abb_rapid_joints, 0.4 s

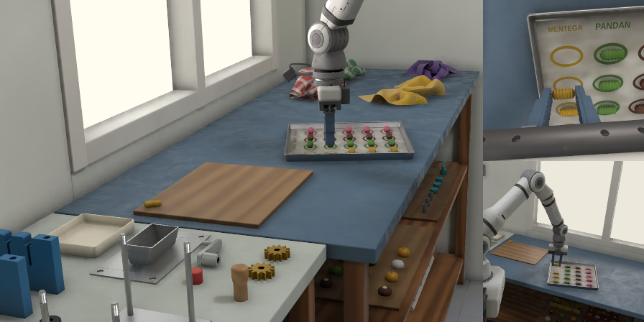R joints 48 46 101 1 33 -44, 427 -401 46, 0 1 -100, -7 -100 -1, 31. Torso joints 543. Base. Camera 609 1238 490, 1 -96 -29, -100 0 -5
MoveAbsJ [47.6,46.3,101.4,0.8,32.6,-44.4], vmax, fine, tool0;
g_MoveTo 31.1;
Set_torso [543.3];
Set_base [0.0,0.0,0.0];

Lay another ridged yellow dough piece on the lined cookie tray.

MoveAbsJ [48.2,47.3,101.0,0.0,31.8,-42.6], vmax, fine, tool0;
g_MoveTo 30.8;
Set_base [-0.1,0.0,0.0];
